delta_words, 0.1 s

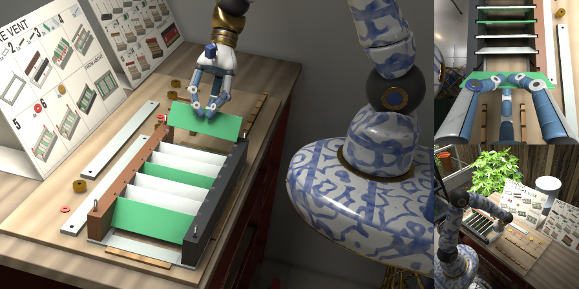R 31 589 1121, -15 83 -54, -71 28 65, 5, tips 0 -11 147, 9 5 147, -8 5 147. Camera 707, 5 51 86, 100 -9 0

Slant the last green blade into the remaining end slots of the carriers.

R right 0 tipnear 1 close 5t500505498i490500496m514492491
